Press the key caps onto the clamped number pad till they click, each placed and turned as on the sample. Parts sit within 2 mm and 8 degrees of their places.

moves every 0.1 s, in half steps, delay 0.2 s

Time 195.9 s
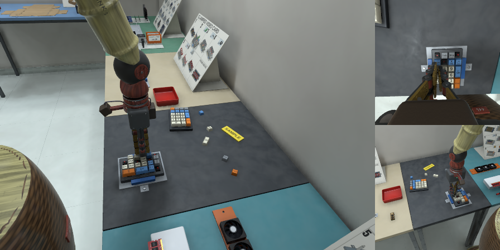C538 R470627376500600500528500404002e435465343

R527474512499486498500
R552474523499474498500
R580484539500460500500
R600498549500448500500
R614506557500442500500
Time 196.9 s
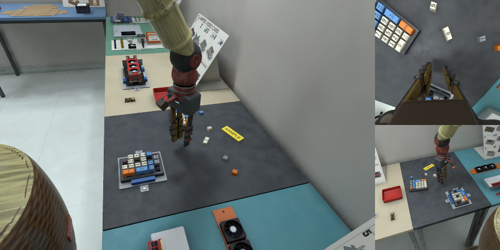C538 R506627394499600499579500439031e455479353

R557516527501470497500
R530512513501484497500
R508506504501494497500
hold
hold
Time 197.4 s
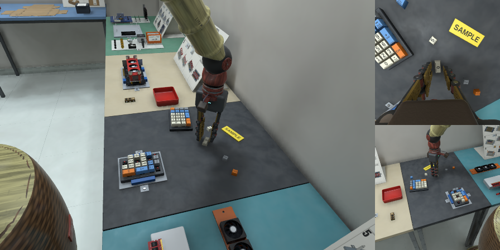C538 R522632403499600499593500464031e463488357

R499496498
hold
R499500498502500499479
R499508498
R499510496
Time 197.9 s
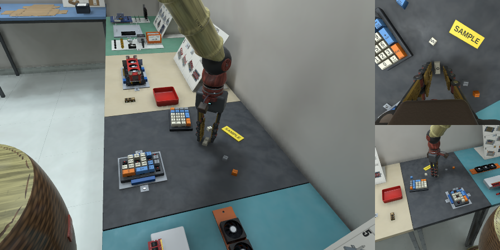C538 R522632403500600500593500464031e463488357

hold
R499498498
hold
hold
hold
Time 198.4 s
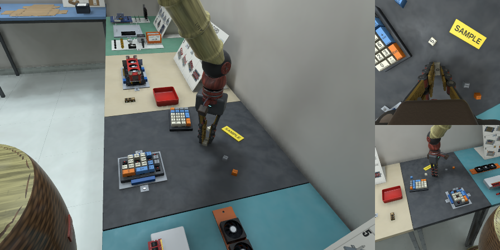C538 R522634403500600500593500464014e463489358

R499494498500500500495
R497488497
R487476492500496500500
R467464482500490500500
R436460466500482500500
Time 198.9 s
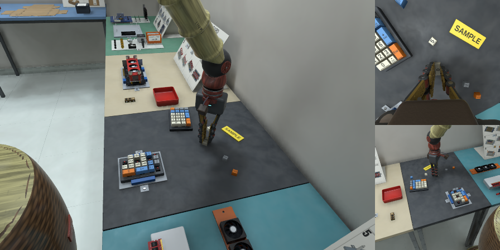C538 R522633402500600500594500465014e462488357

R407462453500476500500
R388468442498470501500
R381472438498466501500
R378478437499466503500
R378484437499466503500
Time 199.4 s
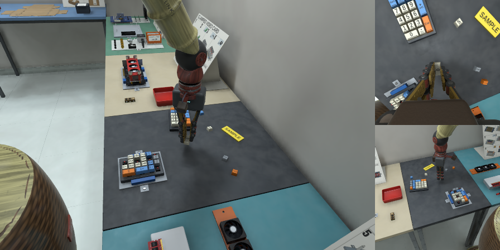C538 R499624391501600500599499486014e448472349

R378490437499466503500
R378494437499464503500
R383498440499466503500
R396502446499470503500
R421506459499478503500
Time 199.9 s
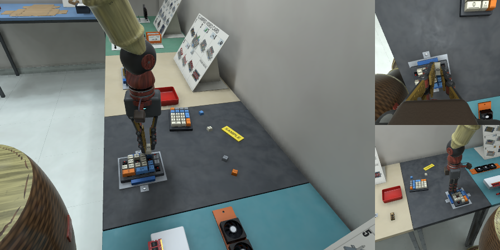C538 R468622376501600500599499516014e431461340

R451508474499488503500
R479504488501494502500
R494500496
hold
hold
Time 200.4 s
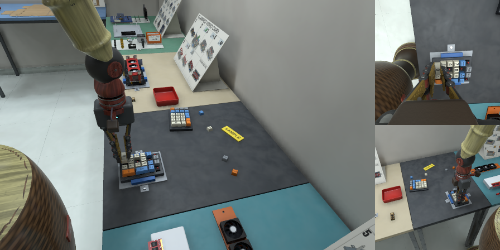C538 R457624370500600500596500528014e426460338

hold
R497508497
R497516497
R497514497
R499502498
hold
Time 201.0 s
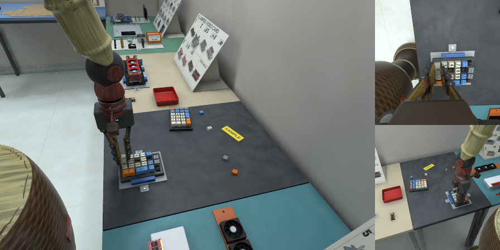C538 R456627369500600500596500527014e428461340

hold
R501496497500500500510
R502496499500500500509
hold
hold
hold
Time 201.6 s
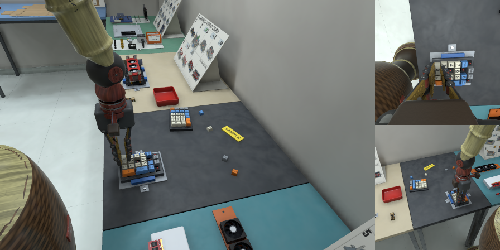C538 R457627370500600500596500527014e428461340

hold
hold
hold
hold
R501494496500500500484
R501490496
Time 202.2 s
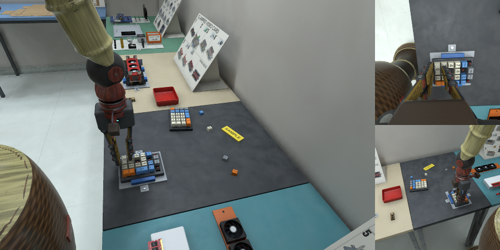C538 R457627370500600500596500527023e428461340

R499490496
hold
R499500498
R499506498
R499516498
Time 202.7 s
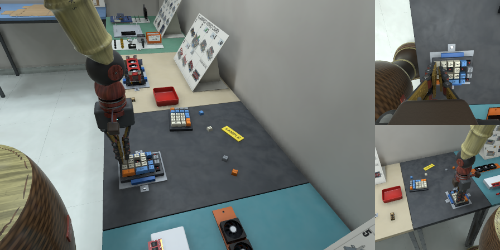C538 R457626369500600500596500527004e427461339

R499524496
R499520498
hold
hold
R502502499500500500525
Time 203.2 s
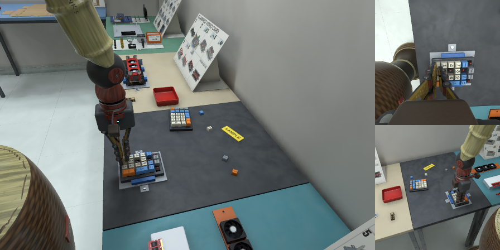C538 R457627369500600500596500527003e429462340

R507484502
R527472518502498499500
R549466532502496499500
R574472551502494499500
R593478566499492498500
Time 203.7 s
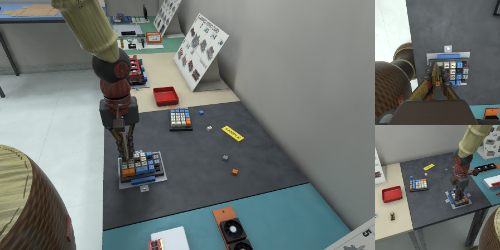C538 R462624373499600500596501528010e429461340

R605486575499492498500
R605492577500492500500
R605498575502492499500
R605500575501492497500
R604504573501492497500
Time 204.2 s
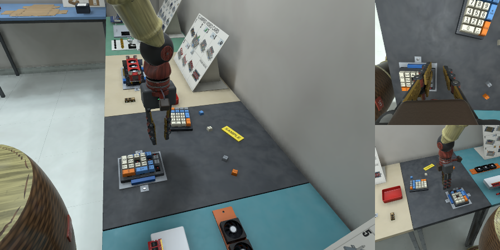C538 R488621392499600499594501535031e442468349

R605508575501492497500
R605514575501492497500
R602520574501492497500
R594526568503492497500
R580532556503494497500
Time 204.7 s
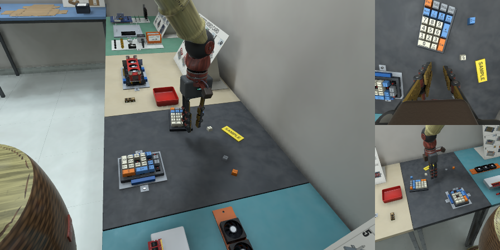C538 R515625412499600499591501542031e457484361

R552532537
R527526518501498497500
R508512506
R500500500
hold
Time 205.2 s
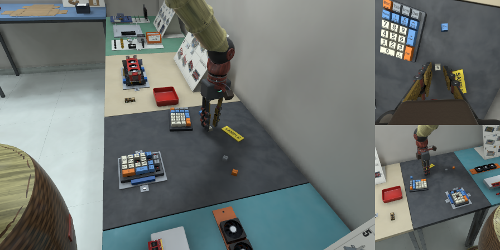C538 R527632421500600499589501545031e465497367

hold
R499498498
R499502498500500500479
R499510496
R497510497
